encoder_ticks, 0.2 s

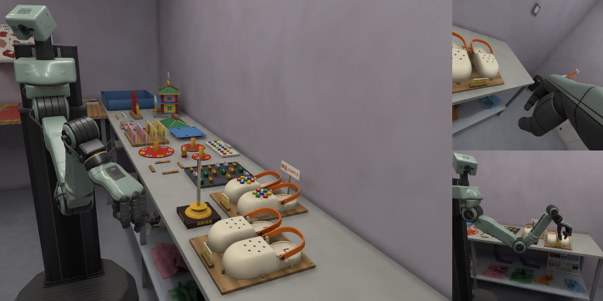R joints -11 52 97 17 -110 -13, 727 200 193, 6 5 -100, 82 57 8, 9, tips 20 37 149, 21 76 150, 8 52 90, -13 48 79. Torso joints 443. Base. Camera 1526 113 667, -87 37 -33, 38 92 4
1925,2643,3151,2237,802,1905,9,20,37,149,21,76,150,8,52,90,-13,48,79,443,0,0,2048

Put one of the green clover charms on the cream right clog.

1925,2643,3152,2237,802,1905,40,19,10,151,19,106,152,8,52,90,-13,48,79,443,0,0,2048
